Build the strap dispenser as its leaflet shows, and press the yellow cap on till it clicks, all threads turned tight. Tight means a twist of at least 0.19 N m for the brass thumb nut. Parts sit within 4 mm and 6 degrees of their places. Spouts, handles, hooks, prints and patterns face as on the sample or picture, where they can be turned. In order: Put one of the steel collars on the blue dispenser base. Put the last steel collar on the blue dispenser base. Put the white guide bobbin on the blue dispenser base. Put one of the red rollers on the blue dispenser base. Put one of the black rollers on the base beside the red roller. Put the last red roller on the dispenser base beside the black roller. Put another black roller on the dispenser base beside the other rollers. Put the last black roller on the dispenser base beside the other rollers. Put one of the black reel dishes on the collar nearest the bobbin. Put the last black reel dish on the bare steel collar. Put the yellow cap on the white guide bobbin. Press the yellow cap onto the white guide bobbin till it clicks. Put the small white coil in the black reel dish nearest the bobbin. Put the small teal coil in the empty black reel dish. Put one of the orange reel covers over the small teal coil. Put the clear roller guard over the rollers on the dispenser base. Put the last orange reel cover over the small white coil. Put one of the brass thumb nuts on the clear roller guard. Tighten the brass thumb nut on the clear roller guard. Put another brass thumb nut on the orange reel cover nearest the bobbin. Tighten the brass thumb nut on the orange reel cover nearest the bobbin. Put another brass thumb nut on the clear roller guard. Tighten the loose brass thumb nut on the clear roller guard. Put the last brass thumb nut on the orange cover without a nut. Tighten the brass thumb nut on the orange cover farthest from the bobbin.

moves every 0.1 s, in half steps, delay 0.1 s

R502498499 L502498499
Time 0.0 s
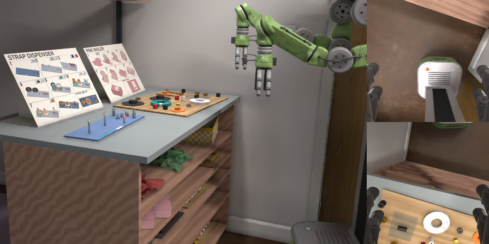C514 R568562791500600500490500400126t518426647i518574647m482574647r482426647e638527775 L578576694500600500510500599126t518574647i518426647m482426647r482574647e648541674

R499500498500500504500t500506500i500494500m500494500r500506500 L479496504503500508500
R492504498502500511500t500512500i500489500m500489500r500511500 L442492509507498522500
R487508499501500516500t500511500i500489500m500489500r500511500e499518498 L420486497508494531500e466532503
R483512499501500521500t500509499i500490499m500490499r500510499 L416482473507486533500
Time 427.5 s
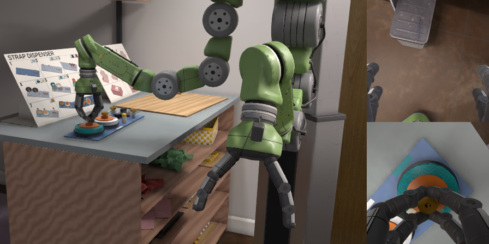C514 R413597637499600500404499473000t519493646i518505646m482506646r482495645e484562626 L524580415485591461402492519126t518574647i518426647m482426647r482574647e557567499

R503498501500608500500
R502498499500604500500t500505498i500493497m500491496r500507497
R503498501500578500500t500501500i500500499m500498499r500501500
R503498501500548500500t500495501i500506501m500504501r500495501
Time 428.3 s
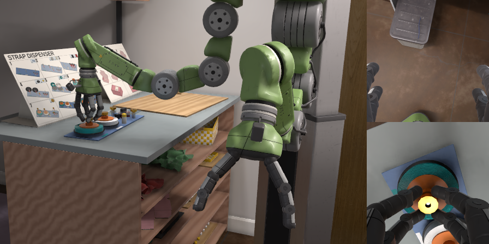C514 R413597637500600501421500561017t519483647i518516646m482515647r482485646e484562626 L524580415485591461402492519126t518574647i518426647m482426647r482574647e557567499

R500498500498498501500i500499500m500501500
R500498500498486501500
R500498500500468500500i500498500
R501498502500438500500
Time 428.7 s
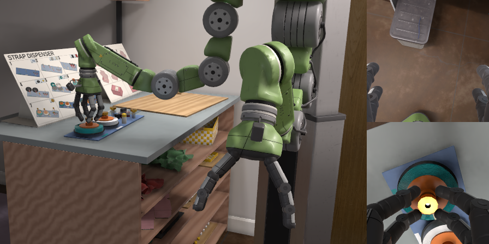C514 R413596636500600500416500555018t519483647i518517646m482517646r482483646e484561626 L524580415485591461402492519126t518574647i518426647m482426647r482574647e557567499

R501498502500412500500
R501498502500402500500
R503498501500400500500
R503498501498398501500
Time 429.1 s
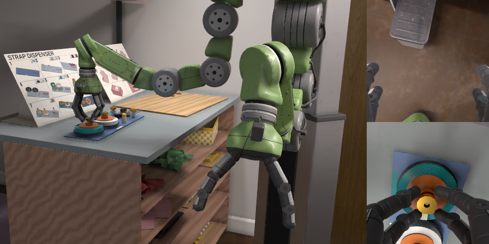C514 R412596637500600500400500492017t519483647i518516646m482517646r482483646e485558626 L524580415485591461402492519126t518574647i518426647m482426647r482574647e557567499

R502498499498398501500
R503500501500400500500
R501500502500398500500
R501498502500398500500
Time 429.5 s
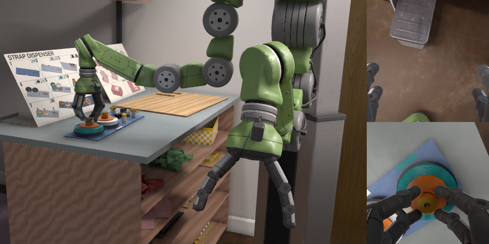C514 R413596637500600499434500425017t519483647i518516646m482517646r482483646e486555626 L524580415485591461402492519126t518574647i518426647m482426647r482574647e557567499

R503498501500400500500
R502498499500400500500
R500498500501400502500
R501498502501398502500
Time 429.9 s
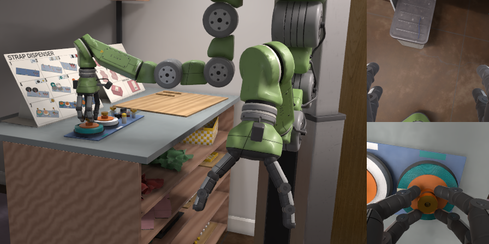C514 R412596636501600499505499400017t519483647i518516646m482517646r482483646e486551626 L524580415485591461402492519126t518574647i518426647m482426647r482574647e557567499

R503500501500398500500
R503500501500398500500
R503498501500400500500
R501498502500400500500
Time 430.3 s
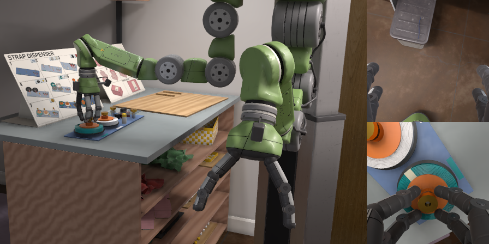C514 R412596637501600500574500433017t519483647i518516646m482517646r482483646e487547625 L524580415485591461402492519126t518574647i518426647m482426647r482574647e557567499

R501498502500400500500
R503498501500398500500
R502498499500398500500e502500499
R501498502500398500500
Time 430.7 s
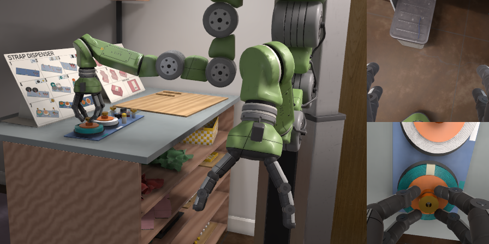C514 R413596636501600500600499503017t519483647i518516646m482517646r482483646e488545625 L524580415485591461402492519126t518574647i518426647m482426647r482574647e557567499

R501500502500398500500t500503499i500498500m500498500r500502500
R501498502498398501500t500506499i500496500m500495500r500504500
R503500501498406501500t500505500r500504500
R503498501501442502500t500504500i500496500m500495500r500504500
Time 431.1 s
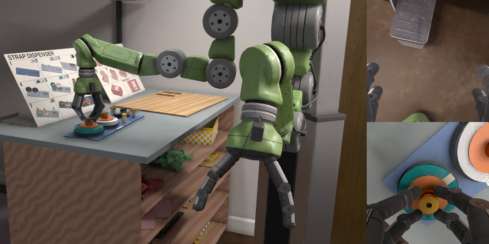C514 R412596637500600500570500572011t519487646i518514646m482514647r482485646e488542625 L524580415485591461402492519126t518574647i518426647m482426647r482574647e556567499

R503498501501488502500t500504500i500496500m500495500r500505500
R503500501500542500500t500504500i500496500m500495500
R501500502499584498500t500504500i500496500m500495500r500505500
R500498500500602500500t500504500i500496500m500501500r500499500
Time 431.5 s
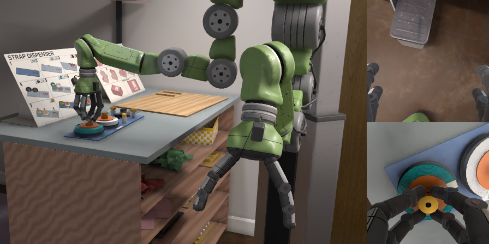C514 R413596637500600501574499567002t519492646i518510646m482510647r482490647e488543625 L524580415485591461402492519126t518574647i518426647m482426647r482574647e556567499

R500500500500606500500t500499500i500496500r500499500
R503500501500606500500t500501500i500499500m500496499r500502500
R502500499500606500500t500504498i500495497m500490496r500508497
R502500499500606500500t500508496i500490495m500485494r500512495
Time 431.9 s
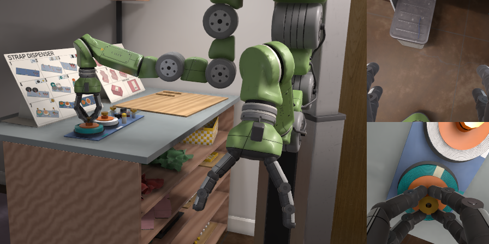C514 R413596637501600500600499493000t519493647i518508647m482510647r482491647e487548625 L524580416485591461402492519126t518574647i518426647m482426647r482574647e556567499

R502498499500604500500t500509496i500488494m500485494r500513494
R502498499500606500500
R500498500500606500500m500487494
R500496500500606500500t499506497i500491496
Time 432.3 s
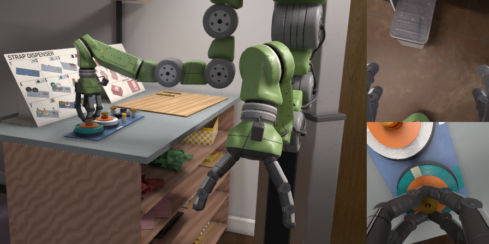C514 R413597637501600500564499423000t519497645i518504645m482506646r482494645e486553626 L524580416485591461402492519126t518574647i518426647m482426647r482574647e556567499

R500496500500604500500
R500498500500604500500
R500498500500606500500e498504501
R500496500501606502500
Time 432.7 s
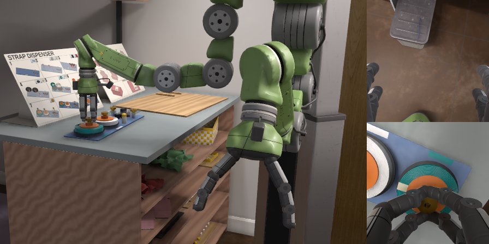C514 R413597636501600499490500401000t519497645i518504645m482503645r482496645e485556626 L524580415485591461402492519126t518574647i518426647m482426647r482574647e556567499

R501496502501604502500e498502501
R501498502500604500500e498498501
R501498502498606501500e498498501
R503496501498606501500e500500500
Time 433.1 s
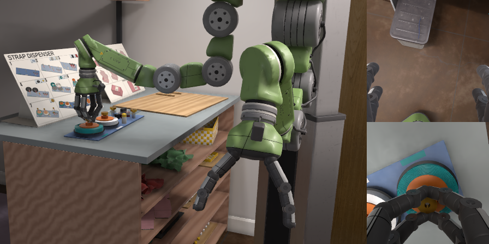C514 R413597637500600500422500438000t519496645i518504645m482503645r482496645e485557626 L524580415485591461402492519126t518574647i518426647m482426647r482574647e557566499

R502496499500606500500e499500498
R502498499500606500500e499500498
R502498499500606500500e499500498
R502496499500606500500e499502498
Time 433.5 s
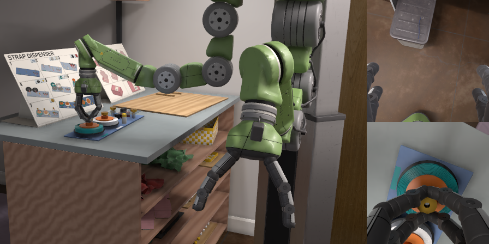C514 R413597637500600499401500514000t519496645i518503645m482503645r482496645e486557626 L524580416485591461402492519126t518574647i518426647m482426647r482574647e557566499

R502496499500606500500
R502498499501606502500
R502498499501600502500r500509496
R502496499500576500500t499502499i500496498m500496498r500504498
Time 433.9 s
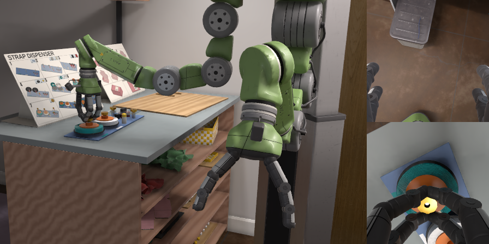C514 R413597637499600500441499580000t519496645i518503645m482503645r482496645e485560626 L524580416485591461402492519126t518574647i518426647m482426647r482574647e557567499

R499496498500548500500t499494500i500506500m500506500r500494500
R499498498500522500500t499488502i500512502m500512502r500488502
R502498499500506500500t499488501i500513502m500512501r500487502
R502498499t500492501i500511502m500511501r500488502
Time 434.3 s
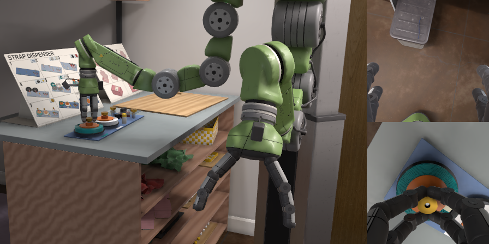C514 R413597637500600500468500595006t519488646i518511646m482511646r482489645e484561626 L524580415485591461402492519126t518574647i518426647m482426647r482574647e557567499

Rt500497500i500504500m500505500r500494501
R501498502500498500500i500501500m500501500r500499500
R502500503500486500500r500502500
R502500503499466498500
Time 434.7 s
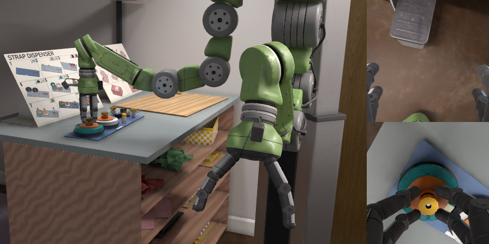C514 R412596636500600501467499594018t518483646i518517647m482517646r482482647e484561626 L524580415485591461402492519126t518574647i518426647m482426647r482574647e557567499

R503500501499434498500
R503498501500406500500
R503498501500392500500
R501498502500390500500
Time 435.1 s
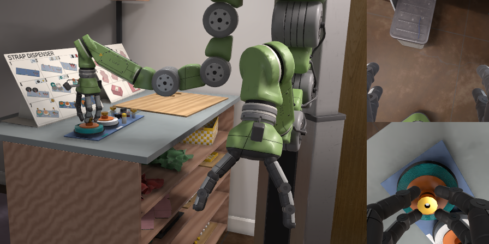C514 R413597637500600500422500562018t518483646i518517647m482517646r482484647e485558626 L524580415485591461402492519126t518574647i518426647m482426647r482574647e557567499

R501500502498392501500
R503500501498392501500
R503498501500390500500
R503498501500390500500
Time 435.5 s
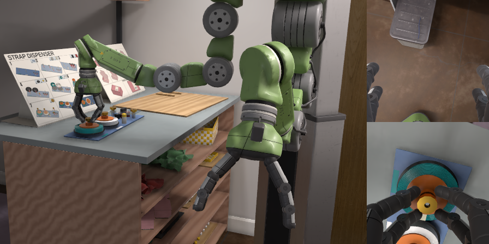C514 R413597637500600500401500484018t518483646i518517647m482517646r482484647e486554626 L524580415485591461402492519126t518574647i518426647m482426647r482574647e557567499

R500498500500390500500
R501498502500390500500
R503500501500392500500
R503500501500392500500
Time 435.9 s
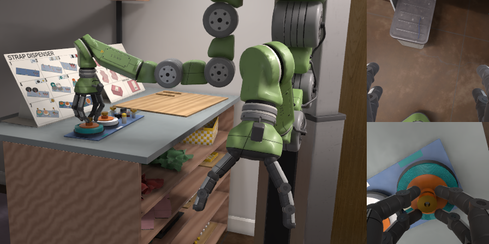C514 R413597637500600500446500416018t518483646i518517647m482517646r482484647e487551625 L524580415485591461402492519126t518574647i518426647m482426647r482574647e557567499

R501498502500390500500
R500498500500390500500
R503498501501390502500
R503498501500390500500
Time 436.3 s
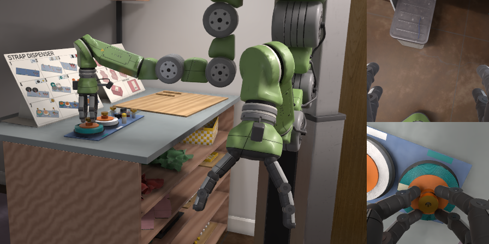C514 R412597637500600500526500403018t518483646i518517647m482517646r482484647e488547625 L524580415485591461402492519126t518574647i518426647m482426647r482574647e557567499

R501498502500392500500
R501498502500392500500e500498500
R503500501500390500500
R503500501500390500500e500502500 Le499498498
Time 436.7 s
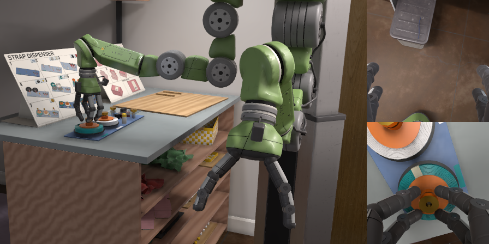C514 R413597637500600500589500454018t518483646i518517647m482517646r482484647e488545625 L524580415485591461402492519126t518574647i518426647m482426647r482574647e556567499

R503498501500390500500e498506501 Le500494500
R503498501500390500500
R501498502500390500500e498498501 Le500498500
R501500502500392500500t500503500i500497500m500498500r500503500
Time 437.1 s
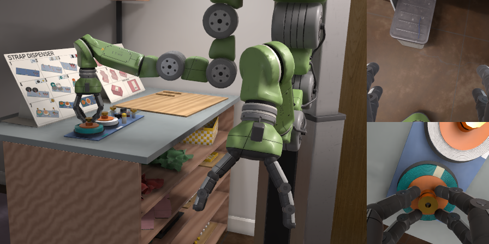C514 R413597637500600500594500535018t518483646i518517647m482517646r482484647e488545625 L524580415485591461402492519126t518574647i518426647m482426647r482574647e557566499

R500500500498390501500t500505500i500495500m500496500r500505500
R502498499498398501500i500495500m500496500r500505500
R503498501500438500500t500505500i500495500m500496500r500505500
R503500501500486500500t500505500i500495500m500495500r500505500
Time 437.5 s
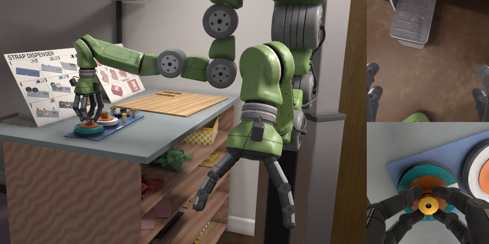C514 R413597637500600500544500590009t518488646i518512647m482513646r482488647e488542625 L524580415485591461402492519126t518574647i518426647m482426647r482574647e557566499

R501498502500542500500t500505500i500495500r500506500
R501498502500586500500t500505500i500495500m500495500r500506500
R501500502500606500500t500504500i500495500m500495500
R501500502500608500500t500502498i500495497m500496498r500505497
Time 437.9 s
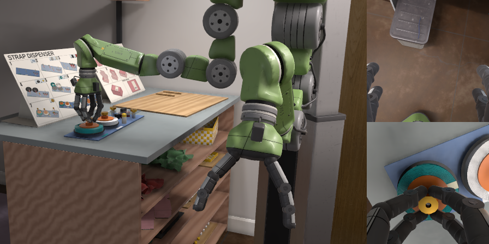C514 R413597637500600500575500566000t519493647i518508647m482510647r482493648e488545625 L524580415485591461402492519126t518574647i518426647m482426647r482574647e557566499

R501500502500608500500t500505497i500490495m500491496r500510495
R501500502500608500500t500508495i500487493m500487493r500513493
R501498502500608500500
R503498501500608500500t500509496i500488494m500487494
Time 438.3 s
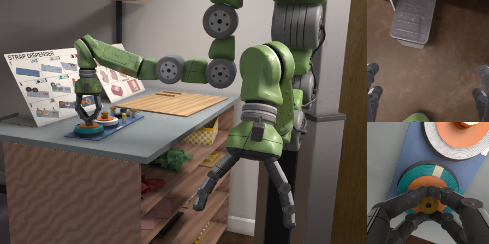C514 R413597637500600500599500490000t519494646i518506646m482508646r482496646e487550625 L524580415485591461402492519126t518574647i518426647m482426647r482574647e557566499

R503498501500608500500r500512494
R501498502500608500500
R501498502500608500500
R502498499500608500500
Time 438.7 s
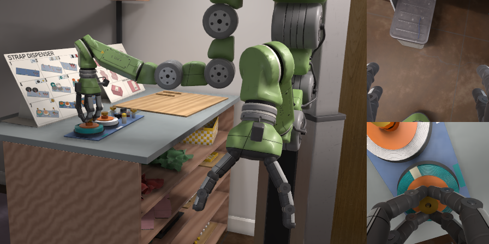C514 R413597637500600500560500420000t519494646i518506646m482508646r482496646e486555626 L524580415485591461402492519126t518574647i518426647m482426647r482574647e557566499

R502498499500608500500
R500498500500608500500e496502500
R500498500500608500500e497494499
R500498500500608500500e498496501
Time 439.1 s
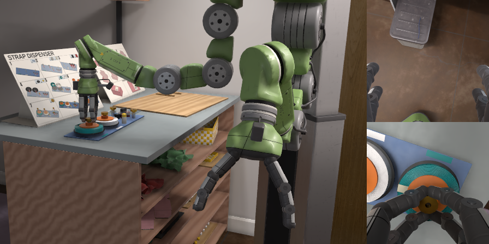C514 R413597637500600500482500402000t519494646i518506646m482507646r482496646e486557626 L524580415485591461402492519126t518574647i518426647m482426647r482574647e557566500

R500498500500608500500e498498501
R500498500498606501500e498500501
R500498500498608501500e500500500
R501498502500608500500e500498500
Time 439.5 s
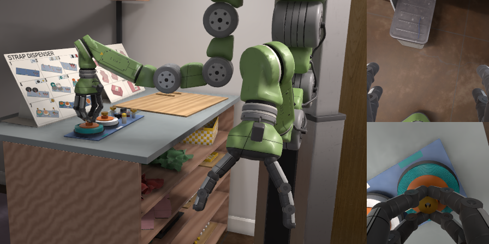C514 R413597637500600500416500446000t519494646i518506646m482507646r482496646e486557626 L524580415485591461402492519126t518574647i518426647m482426647r482574647e557566500

R501498502500608500500e497498499
R500498500500608500500e500498500
R500498500500608500500
R501498502500608500500
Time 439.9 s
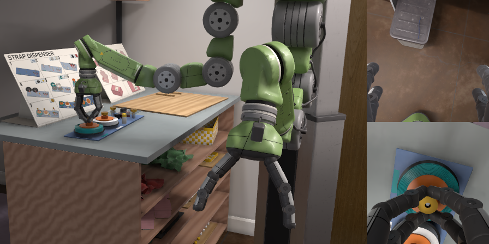C514 R413597637501600500403501525000t519494646i518506646m482507646r482496646e485557626 L524580415485591461402492519126t518574647i518426647m482426647r482574647e557566500

R501498502501608502500
R500498500501604502500t499506497i500492496m500492496r500507496
R500498500500578500500t500501499i500498499m500498499r500500499
R501498502500548500500t500496501i500504501m500504501r500495501
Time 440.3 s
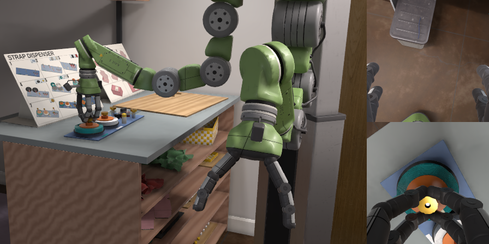C514 R413597637500600500448500586000t519494646i518506646m482507646r482495646e484561626 L524580415485591461402492519126t518574647i518426647m482426647r482574647e557566500

R501498502500522500500t500495501i500505501m500505501r500494501
Rt500495500i500506500m500505500r500494500
Rt500495500i500506500m500505500r500494500
Rt500495500i500506500m500505500r500492500
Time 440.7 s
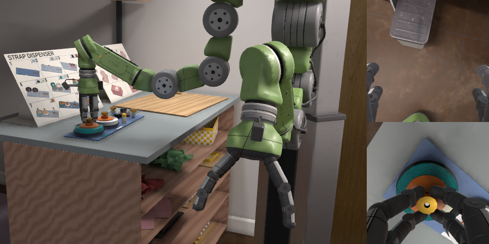C514 R413597637500600500462500593007t519488646i518511646m482512646r482490646e484561626 L524580415485591461402492519126t518574647i518426647m482426647r482574647e557566500

Rr500492500
Rr500496500
R503498501498492501500r500499501
R503498501498478501500
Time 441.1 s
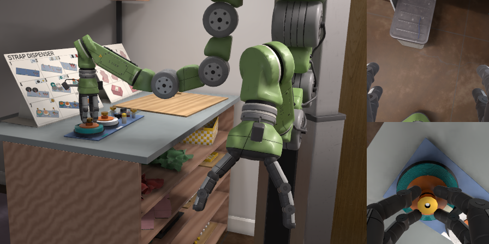C514 R413597637500600500461500592016t519484647i518516646m482516646r482482646e484561626 L524580415485591461402492519126t518574647i518426647m482426647r482574647e557566500

R503500501500452500500r500501500
R502500499500420500500
R500498500500398500500
R501498502500392500500
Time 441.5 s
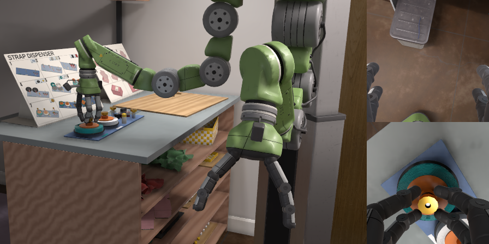C514 R413597636500600500424500565016t519484647i518516646m482516646r482483646e485559626 L524580415485591461402492519126t518574647i518426647m482426647r482574647e557566500

R503500501500390500500
R503500501500390500500
R503498501500390500500
R501498502498390501500
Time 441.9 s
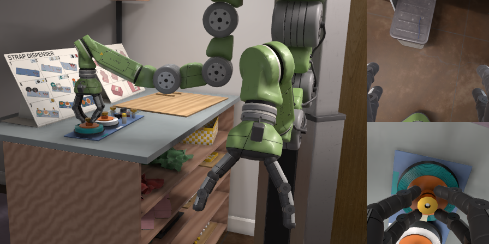C514 R413597636501600500401501487016t519484647i518516646m482516646r482483646e486555626 L524580415485591461402492519126t518574647i518426647m482426647r482574647e557566500

R501498502498390501500
R503498501500392500500
R503498501500392500500
R501500502500390500500
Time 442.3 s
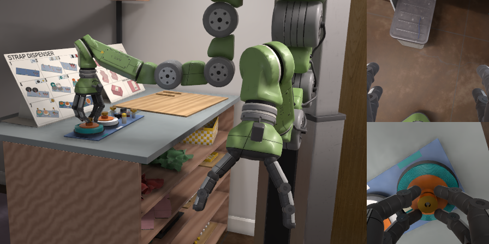C514 R413597637500600500443500418016t519484647i518516646m482516646r482483646e487552626 L524580415485591461402492519126t518574647i518426647m482426647r482574647e557566500

R501500502501390502500
R503498501501390502500
R502498499500392500500
R502498499500392500500
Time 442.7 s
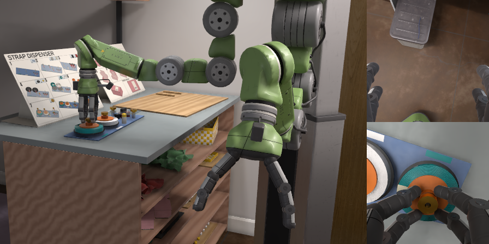C514 R413597637500600500523500403016t519484647i518516646m482516646r482483646e488548625 L524580415485591461402492519126t518574647i518426647m482426647r482574647e557566500

R501500502500390500500
R501500502500390500500
R503498501500390500500e500494500
R503498501500392500500e500502500
